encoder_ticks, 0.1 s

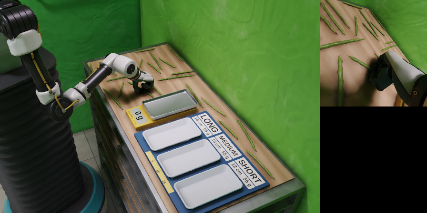R joints -1 15 109 14 -70 2, 439 -292 6, 0 0 -100, 100 5 0, 0, tips 18 35 107, 19 56 108, 6 43 74, -10 40 66, -21 39 60. Torso joints 428. Base. Camera -376 -1231 966, 54 54 -65, 71 -70 0
2032,2214,3289,2203,1254,2072,0,18,35,107,19,56,108,6,43,74,-10,40,66,-21,39,60,428,0,0,2048

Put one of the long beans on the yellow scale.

2032,2214,3288,2202,1255,2071,0,18,35,105,19,55,107,6,43,71,-10,40,63,-21,39,57,428,0,0,2048
